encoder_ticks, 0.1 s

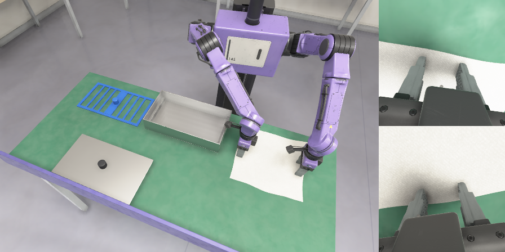R joints 118 -14 36 69 -14 -66 -14, 528 51 13, 0 0 -100, 99 -16 0, 50. L joints 129 8 -1 84 8 -52 91, 569 306 14, 0 0 -100, 99 -16 0, 50. Torso joints 707. Base. Camera 1104 -80 923, -58 -12 -81, -20 98 1
3386,1886,2460,2828,1894,1303,1887,50,3512,2140,2031,2999,2143,1453,3087,50,707,0,0,2048

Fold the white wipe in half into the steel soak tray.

3383,1885,2459,2826,1892,1305,1886,50,3510,2140,2031,2998,2143,1455,3086,50,707,0,0,2048
